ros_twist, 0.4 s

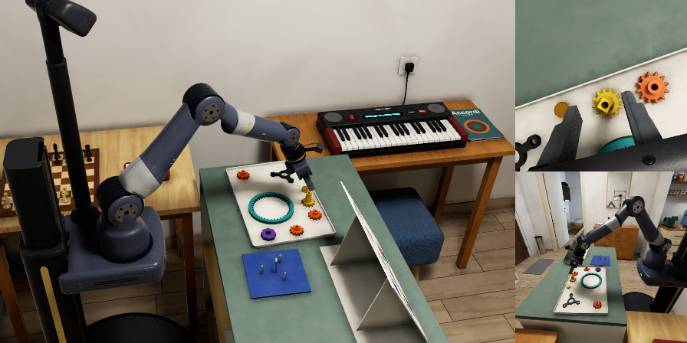R 679 165 98, 41 0 -91, -1 -100 0, 44. Base. Camera 140 -1382 1378, 18 77 -61, 98 -21 3

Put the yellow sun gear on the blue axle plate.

twist: {linear: {x: -0.001, y: 0.003, z: -0.010}, angular: {x: 0.00, y: 0.00, z: 0.00}}
gripper: {position: 0.044}
cmd_vel: {linear: {x: 0.000, y: 0.000}, angular: {z: 0.000}}
